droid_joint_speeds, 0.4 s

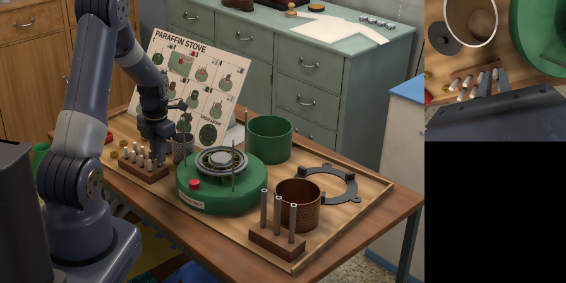R joints 2 39 99 0 42 23, 470 -10 71, 0 0 -100, -42 -91 0, 18. Torso joints 505. Base. Camera -803 -616 946, 81 28 -51, 32 -95 -2

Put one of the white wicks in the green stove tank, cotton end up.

[0.00, -0.03, 0.00, 0.00, 0.03, 0.00, 1.00, 0.000, 0.000, 0.000, 0.000]
